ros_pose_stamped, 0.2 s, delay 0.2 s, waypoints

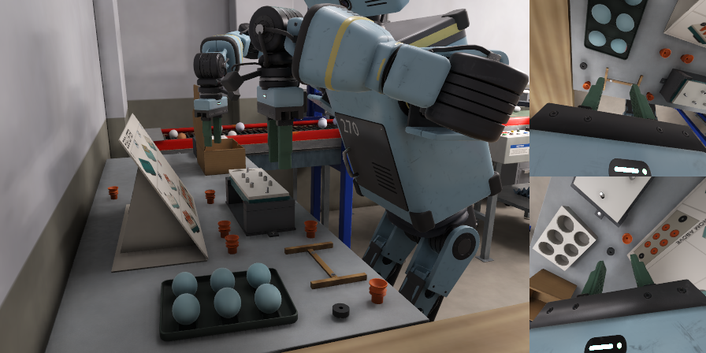R 455 -218 180, 0 0 -100, 62 79 0, 44. L 423 307 239, -1 0 -100, -1 -100 0, 46. Base. Camera 642 988 404, -26 -93 -27, -96 28 -2
right_pose: {position: {x: 0.4547, y: -0.2183, z: 0.1799}, orientation: {x: 0.327, y: 0.945, z: -0.001, w: 0.002}}
right_gripper: {position: 0.0444}
left_pose: {position: {x: 0.4233, y: 0.3074, z: 0.2392}, orientation: {x: -1.000, y: 0.003, z: 0.003, w: 0.001}}
left_gripper: {position: 0.0460}
base: {forward: 0.0000, left: 0.0000, turn_left: 0.000}

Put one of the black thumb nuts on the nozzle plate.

right_pose: {position: {x: 0.4629, y: -0.2622, z: 0.0999}, orientation: {x: 0.177, y: 0.984, z: -0.003, w: 0.004}}
right_gripper: {position: 0.0435}
left_pose: {position: {x: 0.4222, y: 0.3070, z: 0.2400}, orientation: {x: -1.000, y: 0.003, z: -0.001, w: 0.001}}
base: {forward: 0.0002, left: 0.0006, turn_left: -0.001}
